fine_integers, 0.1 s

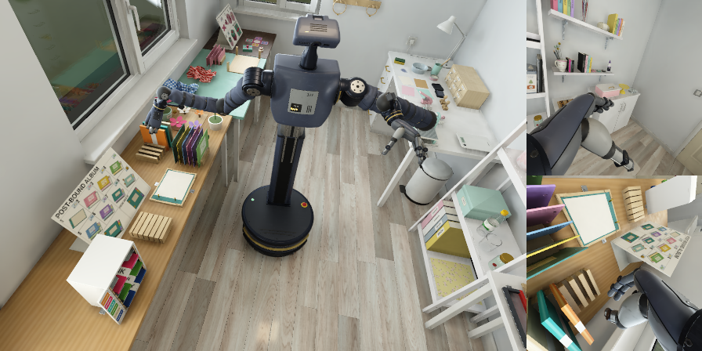R 47 -758 229, -33 -51 -79, 92 1 -39, 20, tips 15 29 125, 24 64 125, 6 65 126, -10 40 66, -21 39 60. L 493 330 596, 78 -23 -58, -41 -89 -20, 96, tips 15 12 123, 21 -106 124, 4 -106 125, -13 -107 122, -28 -104 102. Base. Camera 1269 -157 1263, -68 1 -74, -7 99 8
4737,-75821,22859,19148,21620,-9722,2046,1499,2914,12461,2420,6433,12522,618,6486,12578,-963,4023,6595,-2143,3935,5954,49322,33001,59577,26768,-7298,14364,9600,1503,1197,12309,2111,-10565,12424,400,-10619,12530,-1255,-10690,12154,-2815,-10437,10222,0,0,0

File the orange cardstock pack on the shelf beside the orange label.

435,-78190,21467,20776,20582,-8431,2021,1515,2918,12464,2356,6413,12555,615,6470,12572,-964,4023,6531,-2138,3869,5980,49303,33022,59579,26776,-7291,14366,9600,1500,1195,12310,2112,-10563,12425,400,-10616,12531,-1257,-10691,12154,-2816,-10435,10223,-6,0,1
